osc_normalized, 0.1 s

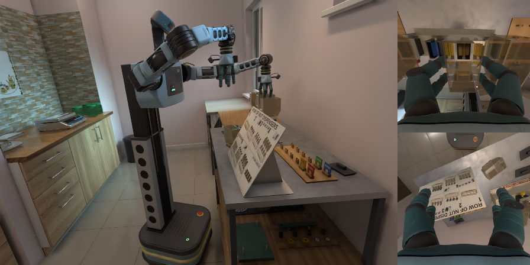R 411 -18 403, 0 0 -100, 0 100 0, 112, tips 19 -66 131, 19 66 131, -19 66 131, -19 -66 131. L 573 359 274, 0 1 -100, 34 -94 -1, 51, tips 19 33 131, 19 -35 131, -19 -35 131, -19 33 131. Base. Camera 633 -1050 494, -34 89 -30, 94 33 -9

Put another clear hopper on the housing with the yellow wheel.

[0.000, 0.000, 0.000, 0.000, 0.000, 0.000, -1.00, 0.000, 0.000, 0.000, 0.000, 0.000, 0.000, 0.000, 0.000, 0.000, 0.000, 0.000, 0.000, 0.000, -0.002, -0.012, 0.000, 0.000, 0.000, 0.35, 0.000, 0.000, 0.000, 0.000, 0.000, 0.000, 0.000, 0.000, 0.000, 0.000, 0.000, 0.000, 0.000, 0.000, 0.000]
